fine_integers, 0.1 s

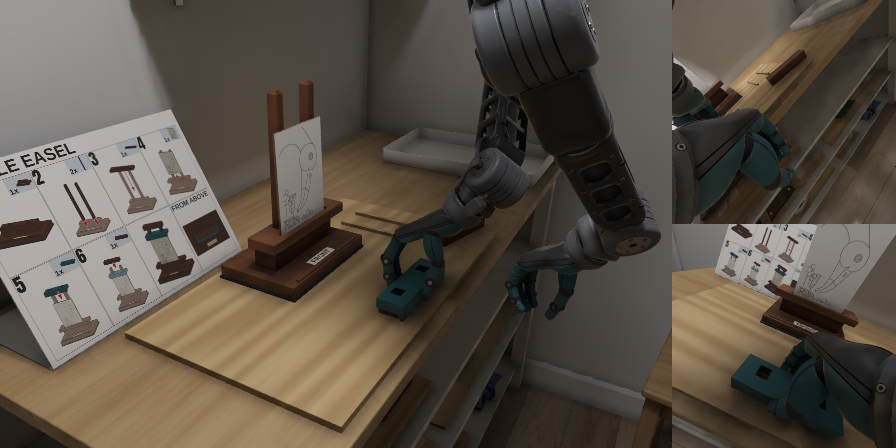R 74 113 39, 0 26 -97, 100 -2 0, 41, tips 16 18 124, 21 75 125, 3 75 125, -13 74 122. L -124 32 15, 1 0 -100, -92 40 -1, 20, tips 15 -29 124, 21 -64 125, 4 -65 125, -13 -64 121. Base. Camera -228 899 531, 44 -79 -42, -87 -49 1
7363,11275,3943,-21011,-20623,-2707,4148,1627,1839,12430,2087,7495,12520,348,7478,12484,-1260,7434,12163,-12395,3156,1466,-17160,26155,-79,2024,1499,-2915,12425,2095,-6414,12499,398,-6464,12546,-1295,-6446,12135,0,0,0

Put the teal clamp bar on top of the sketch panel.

7472,11284,6339,-21019,-20599,-2702,2689,1932,5973,10855,2048,4924,11814,393,6046,12073,-1191,6790,11995,-12408,3150,1470,-17161,26156,-77,2084,1514,-2911,12427,2098,-6419,12498,395,-6487,12529,-1310,-6510,12150,1,13,-1
